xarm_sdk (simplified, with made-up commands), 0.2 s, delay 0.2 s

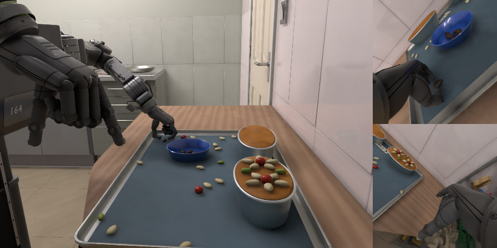R 418 -309 1166, 0 0 -100, 99 13 0, 61, tips 12 -11 103, 13 89 104, 5 36 62, -8 33 55, -18 33 50. L 336 339 934, 0 0 -100, -100 1 0, 12, tips 14 -22 90, 15 -57 91, 5 -37 63, -8 -34 56, -17 -33 50. Base. Camera 607 -600 1273, -19 94 -28, 98 19 -2
right.set_servo_cartesian([418.4, -308.5, 1165.6, 179.9, -0.1, 97.3])
right.set_gripper_position(641)
right.move_thumb(12.5, -10.6, 103.1)
right.move_index(13.1, 89.1, 103.8)
right.move_middle(5.2, 36.3, 62.0)
right.move_ring(-8.2, 33.2, 55.1)
right.move_little(-18.1, 33.1, 49.6)
left.set_servo_cartesian([336.2, 338.9, 933.7, -180.0, 0.2, -90.4])
left.set_gripper_position(127)
left.move_thumb(14.3, -22.2, 90.4)
left.move_index(14.5, -57.0, 91.2)
left.move_middle(5.3, -36.6, 62.9)
left.move_ring(-8.3, -34.0, 55.8)
left.move_little(-17.4, -33.1, 50.2)
base.move(0.0, 0.0, 0.0)

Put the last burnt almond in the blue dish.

right.set_servo_cartesian([418.8, -308.6, 1165.6, 179.9, -0.1, 97.3])
right.set_gripper_position(640)
right.move_thumb(12.5, -10.1, 103.5)
right.move_index(13.3, 88.5, 103.9)
right.move_middle(5.2, 36.3, 62.2)
right.move_little(-18.3, 33.1, 49.2)
left.set_servo_cartesian([336.5, 338.8, 926.7, -179.9, 0.2, -90.6])
left.set_gripper_position(48)
left.move_thumb(14.3, -26.6, 90.4)
left.move_index(14.6, -50.1, 91.2)
left.move_middle(5.3, -36.7, 62.3)
left.move_ring(-8.3, -34.1, 56.0)
left.move_little(-17.5, -32.3, 49.3)
base.move(-0.2, -0.1, 0.0)
